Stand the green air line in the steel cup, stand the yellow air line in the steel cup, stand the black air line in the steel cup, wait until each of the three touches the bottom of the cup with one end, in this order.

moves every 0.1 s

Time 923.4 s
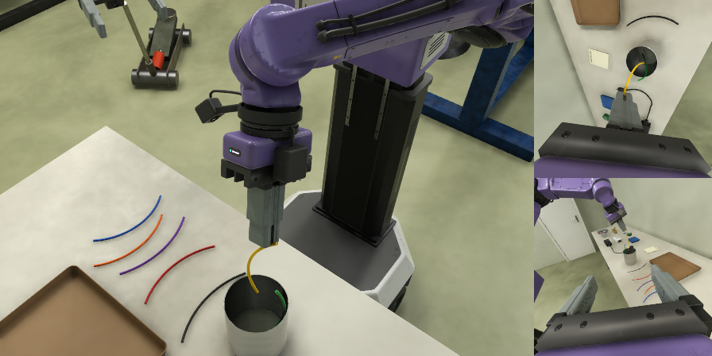C548 R448616439549526417414501449094e440620564 L499631339495589454573535559003e583568385

L491547499
L495554502
L498553503
L499547503
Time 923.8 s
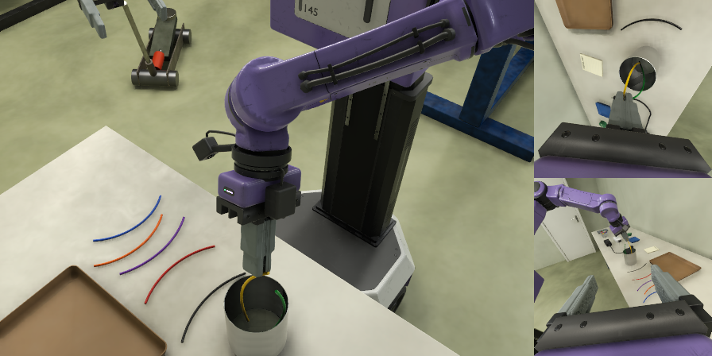C548 R448616438549526417414501449094e440620564 L498647340495588454573535559003e580573382

L499536502
L499526501
L500517501
L500509500499500500519
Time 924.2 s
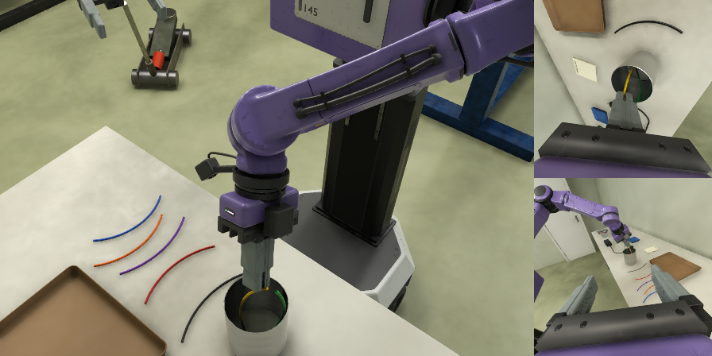C548 R448616438549526417414501449094e440620564 L497655340495588454573535559004e578577380

L501505500
hold
hold
L500500500
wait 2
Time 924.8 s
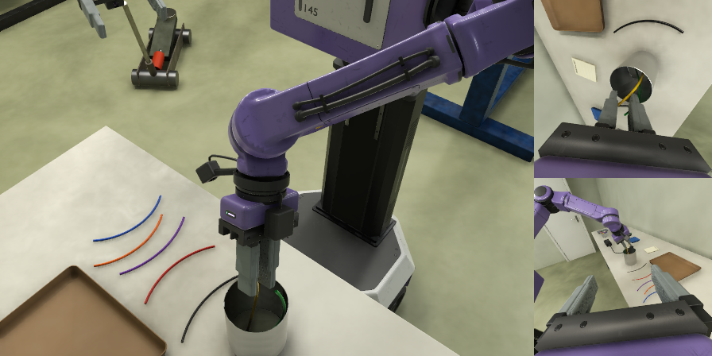C548 R448616439549526417414501449094e440620564 L498656340495588453573536558022e578577380

L500489502501498502500
L500479505503496504500
L501467509504492507500
L501462513506489509500
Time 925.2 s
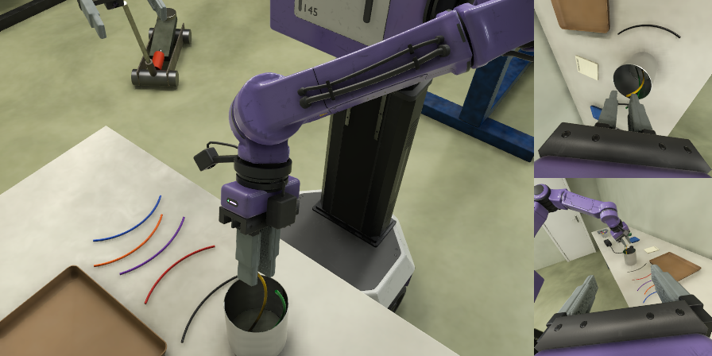C548 R448616438549526417414501449094e440620564 L498649342493589455568537563022e580575380

L501463516507485512500
L501469518509483514500
L501477520510482515500
L501485520510481515500
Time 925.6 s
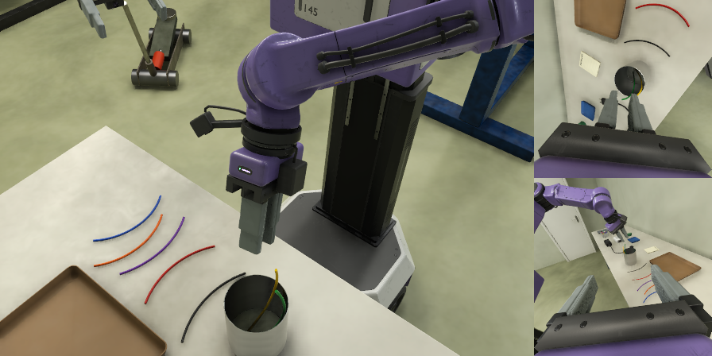C548 R448616439549525417414501449094e440620564 L498640347487591462550539577022e586573381

L501492520510481515500
L501497520509481515500
L500502520509481515500
L500506520510481515500
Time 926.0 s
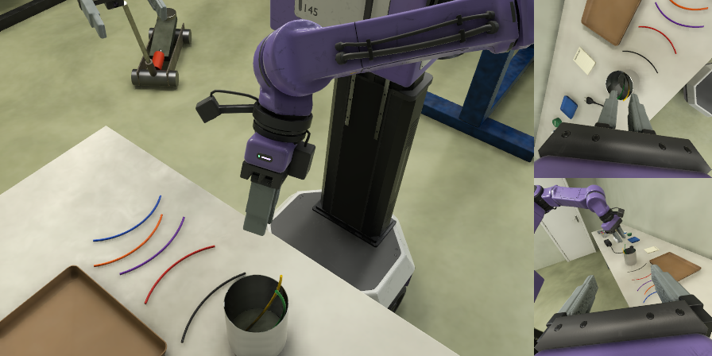C548 R448616439549525417414501449094e440620564 L498639354479592468526537589022e591574380

L499510520510481515500
L498513519510481515500
L498517519510481515500
L497519520510481515500
